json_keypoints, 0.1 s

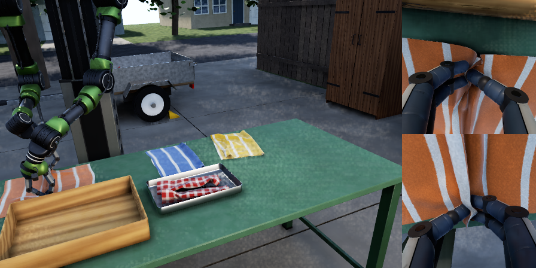R 298 -129 42, 1 -4 -100, 27 -96 4, 0, tips 0 -6 142, 12 7 144, -12 9 145. L 519 -70 43, -1 6 -100, 27 -96 -6, 0, tips 0 6 143, 12 -8 145, -12 -8 145. Base. Camera 1563 445 673, -92 9 -39, 11 99 -5
{"right": {"points": [296.2, -124.4, 162.0, 295.0, -119.3, 41.7, 300.3, -138.5, 42.5], "thumb": [0.0, -5.9, 141.6], "index": [11.5, 6.7, 144.1], "middle": [-11.5, 9.3, 144.7]}, "left": {"points": [520.5, -77.0, 162.7, 521.8, -80.0, 42.3, 516.3, -60.8, 43.4], "thumb": [0.0, 5.6, 142.6], "index": [11.5, -8.4, 145.0], "middle": [-11.5, -7.9, 145.0]}, "base": [0.0, 0.0, 0.000]}

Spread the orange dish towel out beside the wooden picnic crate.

{"right": {"points": [297.6, -126.2, 185.5, 295.8, -119.6, 65.3, 301.2, -138.9, 65.9], "thumb": [0.0, 0.5, 138.7], "index": [11.5, 1.6, 142.0], "middle": [-11.5, 2.2, 141.8]}, "left": {"points": [519.3, -73.3, 185.0, 521.4, -79.0, 64.8, 515.9, -59.8, 65.4], "thumb": [0.0, -3.1, 138.6], "index": [11.5, -0.7, 141.9], "middle": [-11.5, -0.2, 141.9]}, "base": [0.0, 0.1, 0.000]}
